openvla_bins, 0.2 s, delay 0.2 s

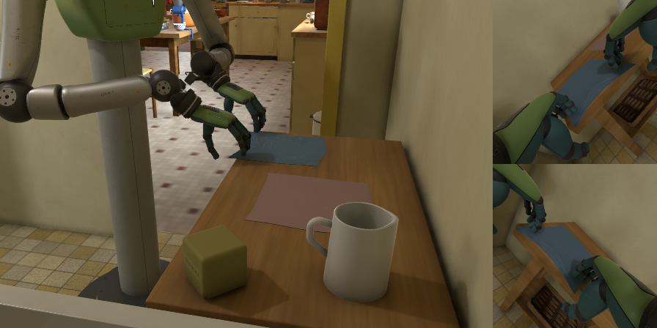R -44 -32 1076, 22 90 38, 98 -22 -4, 54, tips 15 14 124, 21 84 125, 4 83 125, -12 82 122, -27 84 109. L -4 -102 1240, 19 94 29, -86 1 51, 63, tips 15 -7 124, 21 -85 125, 4 -85 125, -12 -86 122, -28 -87 110. Camera 1183, 0 -92 -39

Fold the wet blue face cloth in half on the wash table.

131 131 130 130 137 106 131 127 122 129 128 131 128 128 129 128 128 125 128 128 125 128 131 132 129 117 133 107 108 129 117 127 128 132 128 128 129 128 128 130 128 128 130 128
